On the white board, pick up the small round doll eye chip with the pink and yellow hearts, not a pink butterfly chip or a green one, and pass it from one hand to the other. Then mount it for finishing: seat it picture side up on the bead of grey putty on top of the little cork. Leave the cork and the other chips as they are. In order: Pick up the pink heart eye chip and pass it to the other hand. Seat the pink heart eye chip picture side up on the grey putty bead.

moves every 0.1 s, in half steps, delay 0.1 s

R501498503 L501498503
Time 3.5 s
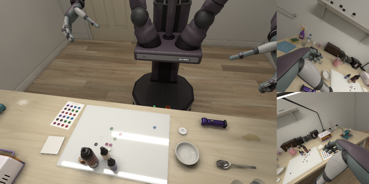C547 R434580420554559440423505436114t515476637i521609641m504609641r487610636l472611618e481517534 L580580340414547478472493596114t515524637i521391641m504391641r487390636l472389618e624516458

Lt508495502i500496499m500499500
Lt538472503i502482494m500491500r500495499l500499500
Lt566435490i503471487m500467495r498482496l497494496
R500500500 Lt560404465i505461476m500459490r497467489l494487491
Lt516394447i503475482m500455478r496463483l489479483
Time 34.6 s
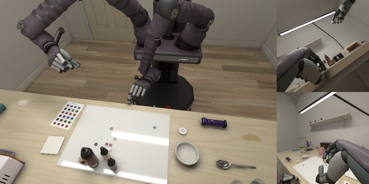C547 R431601378576559474509451413011t516523621i516562623m506535580r491532570l478532562e453539449 L483652369455545423523589539000t516464640i516446640m507464572r491466562l478466557e530563429

L501484498t499493498
L501480498t500492497i501505498m500500499r500499499l500500499
L501472498t500490497i501505498r500499498
L500466496501500498500t500490497i501506498m500499498r500499498l500499498
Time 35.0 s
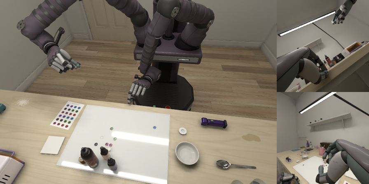C547 R431601378576559474509451413011t516523621i516562623m506535580r491532570l478532562e453539449 L483650369455545423523589539000t516463639i516449639m507464571r491466563l478466556e531561430

L499462488512500492500t500489496i501507497m500499498r500499498l500499498
L497464483525502483500t500491497m500499497r500499497l500499498
L497464479535504477500t499496499i500504499m500499497l500499498
L497468477539504474500
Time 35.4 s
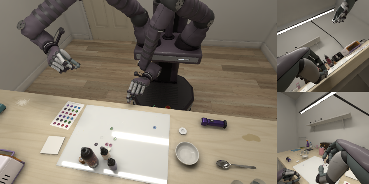C547 R431601378576559474509451413011t516523621i516562623m506535580r491532570l478532562e453539449 L482646367458553426527585545000t516461639i516448639m507463568r491465559l478465554e534554431

L496472476541504473500t500495498i500505498
L495476473542504471500t501493498i501507497r500499499
L493480472544504472500t501492497i501508496
L494484471544504472500t501491497i502509496m500500499
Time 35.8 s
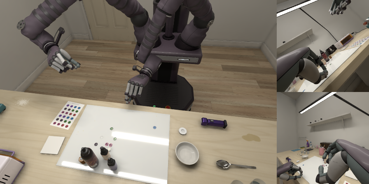C547 R431601378576559474509451413011t516523621i516562623m506535580r491532570l478532562e453539449 L481643364466573441540568561000t516461639i515448640m507462567r491464558l478465553e545541433

L494486471544506472500t501489496i502510496l499500499
L494488471544506472500i501510496
L493492472541506473500
L496498476540504475500
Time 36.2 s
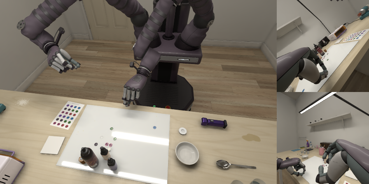C547 R431601378576559474509451413011t516523621i516562623m506535580r491532570l478532562e453539449 L481643359478589460550545574000t516461639i516448639m507462566r491464558l477465552e551534435

L493506481536504479500
L494512484531504486500
L486492487522504490500e352580619
L482476487515506491500t501492498i502509497e368586609
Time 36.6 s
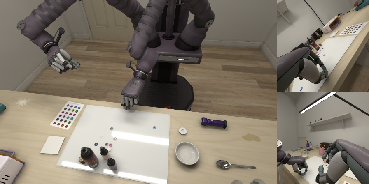C547 R431601378576559474509451413011t516523621i516562623m506535580r491532570l478532562e453539449 L481645357489597479555524580000t516461639i515448639m507462566r491464558l477465552e541536444

L482470487512506492500t500496499i501505499e398582583
L487476485516504490500t500497499i501503499e431574539
L493492477525502483500m500500501r500501501l501500501
L493498472533502476500m500501502
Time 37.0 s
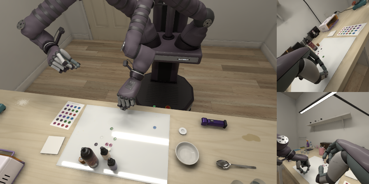C547 R431601378576559474509451413011t516523621i516562623m506535580r491532570l478532562e453538449 L479642355493599487559514580000t516462639i516448640m507462566r491464558l477465552e523548457

L493502468539502472500i500504499r500501502l500501502
L493504468540502470500
L495506469539502474500
L498510475532502478500
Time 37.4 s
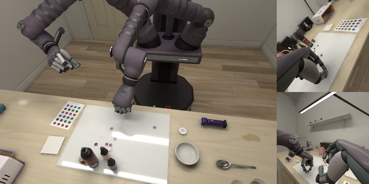C547 R431601378576559474509451413011t516523621i516562623m506535580r491532570l478532562e453538449 L477643351507599508560489579000t516461639i515448640m507463567r491465560l477466554e519561451

L501514483523502484500
L502516490513502491500
L502516496
L501514498
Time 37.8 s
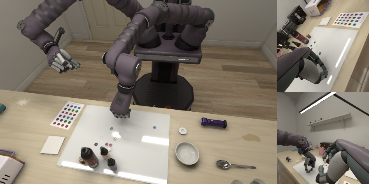C547 R431601378576559474509451413011t516523621i516562623m506535580r491532570l478532562e453538449 L478645349516597520560474576000t516462639i515448640m507463567r491465560l477466554e521570439

hold
L502506501
hold
hold
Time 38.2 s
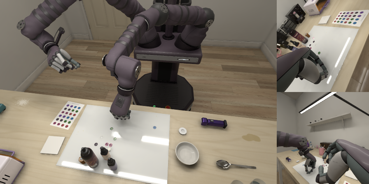C547 R431601378576559474509451413011t516523621i516562623m506535580r491532570l478532562e453538449 L477647348517596520560474576000t516462639i515448640m507463567r491465560l477466554e521571438

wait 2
Lt500498500i500503499m500500501
Lt500499500i500501500m500500501
Lt500502500i500498500m500500499
Lt500504500i500496500m500500499
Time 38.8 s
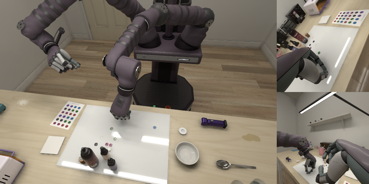C547 R431601378576559474509451413011t516523621i516562623m506535580r491532570l478532562e453538449 L478647349516597520560474576000t516462639i515448640m507464568r491465560l477466554e521571438

Lt500511500i500492500m500500502r500501502l500501501
Lt500516500i500487500m500501507r500502505l501502505
Li500486500m500501507r500502506l501501506
Li500487501m499500507r500501506l501501506
